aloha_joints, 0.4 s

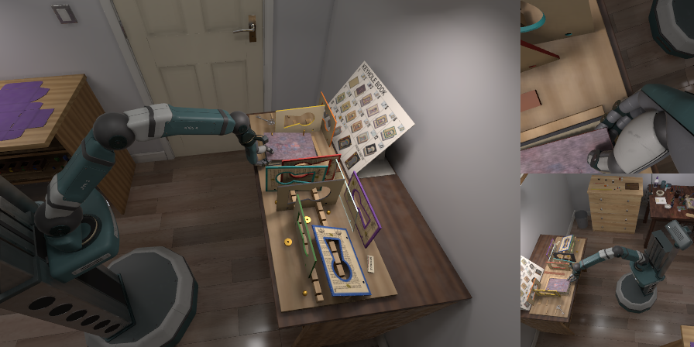R joints 6 43 71 46 172, 766 -86 59, 84 -1 -54, -54 -5 -84, 19, tips 15 30 124, 24 64 125, 7 64 125. Torso joints 486. Base. Camera 352 -661 811, 34 53 -77, 83 -56 -2
[0.107, 0.742, 1.237, 0.809, 3.005, 0.20, 0.015, 0.030, 0.124, 0.024, 0.064, 0.125, 0.007, 0.064, 0.125, 0.486, 0.000, 0.000, 0.000]

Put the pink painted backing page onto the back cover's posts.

[0.109, 0.669, 1.361, 0.759, 3.011, 0.19, 0.015, 0.030, 0.124, 0.024, 0.064, 0.125, 0.007, 0.064, 0.125, 0.486, 0.000, 0.000, 0.000]
